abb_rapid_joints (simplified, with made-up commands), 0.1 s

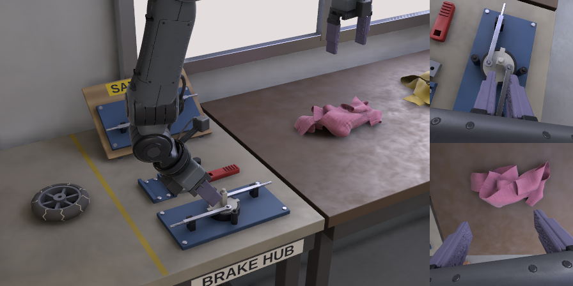R joints 31 -10 -16 57 -36 -89 -141, 553 -25 237, 0 0 -100, 28 -96 0, 94. L joints 35 58 -106 60 -8 36 -156, 302 430 70, 11 -57 -81, -98 -20 0, 20. Torso joints 725. Base. Camera -606 781 759, 80 -32 -50, -37 -93 0
T_ROB_R: MoveAbsJ [31.4,-9.7,-16.0,56.9,-36.2,-89.2,-141.2], v10, fine, tool0;
T_ROB_R: g_MoveTo 94.0;
T_ROB_L: MoveAbsJ [35.3,58.3,-106.1,59.7,-7.5,36.3,-155.9], v10, fine, tool0;
T_ROB_L: g_MoveTo 19.6;
Set_torso [725.2];
Set_base [0.0,0.0,0.0];

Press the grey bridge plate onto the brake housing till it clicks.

T_ROB_L: MoveAbsJ [32.6,61.5,-99.8,64.9,-5.1,30.2,-146.7], v300, fine, tool0;
T_ROB_L: g_MoveTo 33.6;
Set_base [0.0,0.2,0.0];
